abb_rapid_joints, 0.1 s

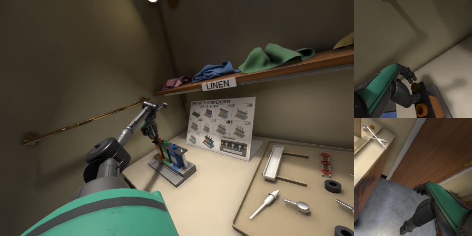R joints 36 55 -10 144 47 -101 47, 447 -217 94, 0 0 -100, 100 1 0, 96, tips 15 -12 123, 21 106 124, 4 106 125, -13 107 122, -28 104 102. L joints 101 97 -69 54 49 -87 63, 275 859 151, 2 -1 -100, 34 -94 2, 33, tips 15 -23 124, 24 -71 125, 7 -71 125, -10 -40 64, -22 -39 56. Torso joints 124. Base. Head 67 9. Camera 174 86 442, 32 91 -27, 88 -39 -27
T_ROB_R: MoveAbsJ [36.3,54.8,-10.1,143.8,46.8,-100.5,46.7], vmax, fine, tool0;
T_ROB_R: g_MoveTo 96.0;
T_ROB_R: Set_thumb [15.0,-12.0,123.1];
T_ROB_R: Set_index [21.1,105.6,124.2];
T_ROB_R: Set_middle [4.0,106.3,125.3];
T_ROB_R: Set_ring [-12.5,106.7,121.6];
T_ROB_R: Set_little [-28.1,104.4,102.2];
T_ROB_L: MoveAbsJ [101.1,97.4,-68.5,54.1,49.0,-86.6,63.3], vmax, fine, tool0;
T_ROB_L: g_MoveTo 32.9;
T_ROB_L: Set_thumb [15.1,-22.9,124.1];
T_ROB_L: Set_index [23.8,-70.7,125.4];
T_ROB_L: Set_middle [6.6,-71.0,125.2];
T_ROB_L: Set_ring [-9.7,-40.0,63.9];
T_ROB_L: Set_little [-21.7,-39.2,56.1];
Set_torso [124.5];
Set_base [0.0,0.0,0.0];
Set_head [67.0,9.5];

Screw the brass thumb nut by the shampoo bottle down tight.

T_ROB_R: MoveAbsJ [36.3,54.9,-10.0,143.9,46.9,-100.5,46.7], vmax, fine, tool0;
T_ROB_L: MoveAbsJ [102.4,87.4,-63.5,41.1,37.8,-95.2,73.6], vmax, fine, tool0;
T_ROB_L: g_MoveTo 23.7;
T_ROB_L: Set_thumb [15.1,-27.9,124.1];
T_ROB_L: Set_index [23.8,-66.1,125.4];
T_ROB_L: Set_middle [6.6,-66.4,125.2];
T_ROB_L: Set_ring [-9.7,-40.1,66.2];
T_ROB_L: Set_little [-20.6,-38.6,59.6];
Set_base [-0.1,0.0,0.0];
Set_head [66.9,9.5];
